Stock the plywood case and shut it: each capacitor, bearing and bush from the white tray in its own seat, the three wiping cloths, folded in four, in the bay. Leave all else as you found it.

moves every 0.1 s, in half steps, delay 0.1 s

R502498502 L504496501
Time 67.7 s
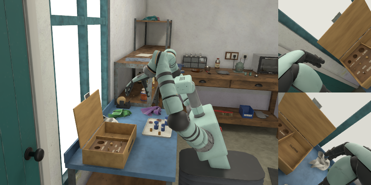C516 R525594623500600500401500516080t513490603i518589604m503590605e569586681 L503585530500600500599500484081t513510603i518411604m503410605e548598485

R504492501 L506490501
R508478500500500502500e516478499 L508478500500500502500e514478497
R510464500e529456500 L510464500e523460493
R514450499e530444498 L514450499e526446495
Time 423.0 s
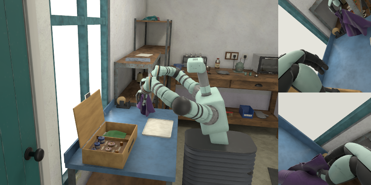C516 R512625708490599513414484548000t513536602i518547604m504547604e580600750 L509624617491598516550518415043t513488604i518433605m504433605e557596526

R475442466504490507500
R477442468505492505500
R477440468505492505500
R477440466505490507500
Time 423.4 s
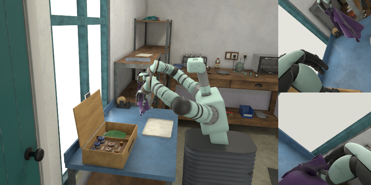C516 R506612701485598516411480541000t513536602i518547604m504547604e574595742 L509624617491598516550518415043t513488604i518433605m504433605e557596526

R477442464504490507500
R477446464504490507500
R474448460504488507500
R473450458502488510500
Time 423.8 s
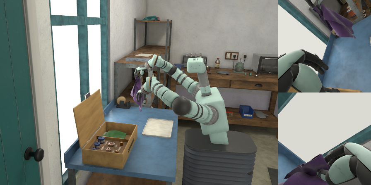C516 R500600693479596517409474534000t513537602i518547604m504547604e569591734 L509624617491598516550518415043t513488604i518433605m504433605e557596526

R473452456502488510500
R473454456502486508500
R473454454502486508500
R473454456502488510500
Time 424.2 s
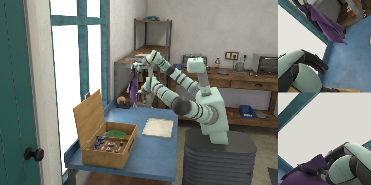C516 R493590683472595516408469524000t513537602i518547604m504547604e564589724 L509624617491598516550518415043t513488604i518433605m504433605e557596526

R476458462502490510500
R479464467502490508500
R487472476501492506500
R493480485501494504500
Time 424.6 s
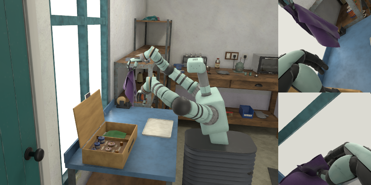C516 R487582674466593515408464517000t513537602i518547604m504547604e561588716 L509624617491598516550518415043t513488604i518433605m504433605e557596526

R496488493
hold
hold
hold
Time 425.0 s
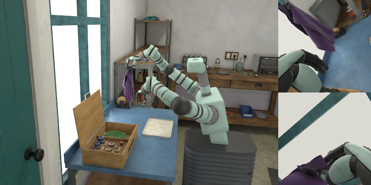C516 R486580673465593515408463515000t513537602i518547604m504547604e561587715 L509624617491598516550518415043t513488604i518433605m504433605e557596526

hold
hold
R505496503
hold
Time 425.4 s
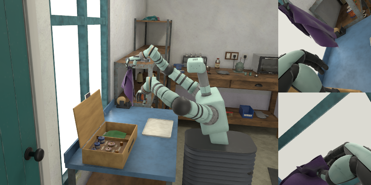C516 R486580673465593515408463515000t513537602i518547604m504547604e561587715 L509624617491598516550518415043t513488604i518433605m504433605e557596526

hold
hold
hold
hold
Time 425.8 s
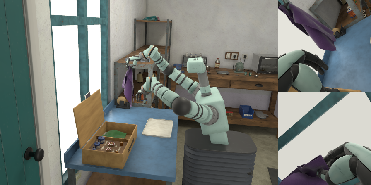C516 R486580673465593515408463515000t513537602i518547604m504547604e561587715 L509624617491598516550518415043t513488604i518433605m504433605e557596526

hold
hold
hold
hold
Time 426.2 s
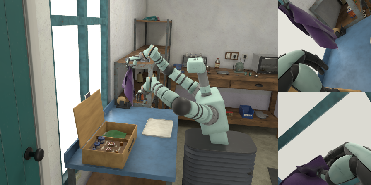C516 R486580673465593515408463515000t513537602i518547604m504547604e561587715 L509624617491598516550518415043t513488604i518433605m504433605e557596526

hold
hold
hold
hold
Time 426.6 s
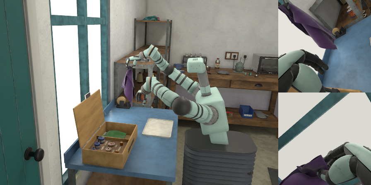C516 R486580673465593515408463515000t513537602i518547604m504547604e561587715 L509624617491598516550518415043t513488604i518433605m504433605e557596526

hold
hold
hold
hold
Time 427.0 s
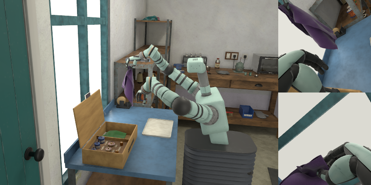C516 R486580673465593515408463515000t513537602i518547604m504547604e561587715 L509624617491598516550518415043t513488604i518433605m504433605e557596526

hold
hold
hold
hold
